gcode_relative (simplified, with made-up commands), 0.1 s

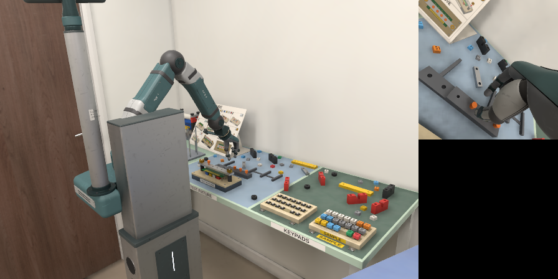R 83 -560 953, 0 0 -100, 1 -100 0, 14, tips 15 26 124, 15 67 125, 6 44 72. Base. Camera -987 507 1518, 72 -62 -30, -66 -74 -6

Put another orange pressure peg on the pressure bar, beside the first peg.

G91 G1 X-0.5 Y-2.1 Z-0.3 A0.0 B0.0 C0.0 S14.5
